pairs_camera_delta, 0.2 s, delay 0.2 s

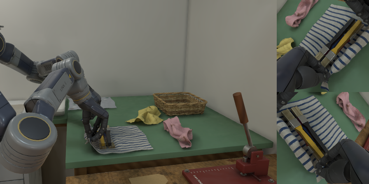R -156 146 865, -17 98 12, 84 8 54, 0, tips 15 42 125, 22 52 126, 2 48 126, -13 47 121, -28 49 109. L -201 103 1030, -20 96 22, -98 -20 0, 0, tips 14 -46 125, 22 -49 125, 3 -49 126, -13 -47 121, -28 -49 110. Base. Camera 385, 2 -98 -21

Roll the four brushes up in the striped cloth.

R: position x=+20 y=-7 z=+2 rotation rx=-3.7 ry=-1.3 rz=+5.6 thumb thumb_x=+6 thumb_y=+39 thumb_z=-23 index index_x=-4 index_y=-22 index_z=-11 middle middle_x=+3 middle_y=-12 middle_z=-7 little little_x=+0 little_y=+0 little_z=+0 | L: position x=+21 y=-8 z=+4 rotation rx=+0.4 ry=-1.4 rz=+6.6 thumb thumb_x=+6 thumb_y=-40 thumb_z=-23 index index_x=-4 index_y=+23 index_z=-12 middle middle_x=+3 middle_y=+14 middle_z=-8 ring ring_x=+0 ring_y=+0 ring_z=+0 little little_x=+0 little_y=+0 little_z=+0
